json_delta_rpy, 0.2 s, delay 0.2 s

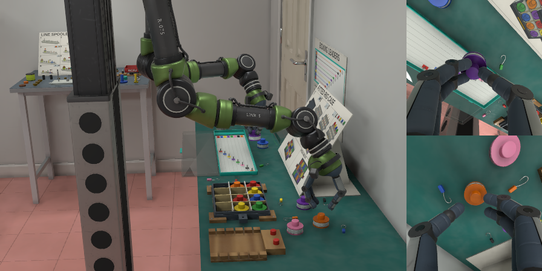R 520 -235 68, 0 0 -100, -86 50 0, 28, tips 0 -23 145, 12 22 147, -12 22 146. L 395 295 112, 0 1 -100, 56 -83 -1, 9, tips 0 13 144, 12 -12 146, -12 -13 146. Base. Camera 173 -1568 721, 2 95 -32, 100 -3 -3

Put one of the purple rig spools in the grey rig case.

{"left": {"position": {"x": -14.5, "y": -55.3, "z": -0.3}, "rotation": {"roll": 0.1, "pitch": -0.1, "yaw": -2.7}, "grip": 0.00}}
